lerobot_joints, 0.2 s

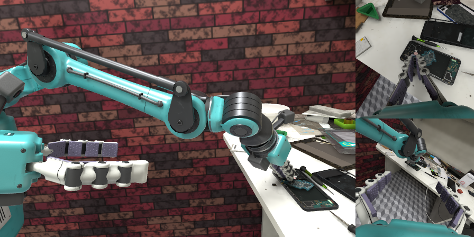R joints 22 19 160 68 52 95, 550 -188 198, 84 45 -29, 50 -85 14, 116. L joints -20 76 110 -37 68 66, 877 20 29, 55 40 -74, 61 -79 2, 8. Torso joints 59. Camera 624 -467 332, -1 96 -28, 100 -1 -7
{"right_j1.pos": 22.3, "right_j2.pos": 18.5, "right_j3.pos": 159.6, "right_j4.pos": 68.5, "right_j5.pos": 52.2, "right_j6.pos": 95.2, "right_grip.pos": 100, "left_j1.pos": -20.1, "left_j2.pos": 76.2, "left_j3.pos": 109.6, "left_j4.pos": -37.2, "left_j5.pos": 67.7, "left_j6.pos": 65.8, "left_grip.pos": 7, "t1.pos": 59.0}

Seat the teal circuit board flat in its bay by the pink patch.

{"right_j1.pos": 22.2, "right_j2.pos": 18.6, "right_j3.pos": 159.7, "right_j4.pos": 68.5, "right_j5.pos": 52.2, "right_j6.pos": 95.3, "right_grip.pos": 100, "left_j1.pos": -20.1, "left_j2.pos": 76.3, "left_j3.pos": 109.7, "left_j4.pos": -37.1, "left_j5.pos": 67.7, "left_j6.pos": 65.7, "left_grip.pos": 5, "t1.pos": 59.0}
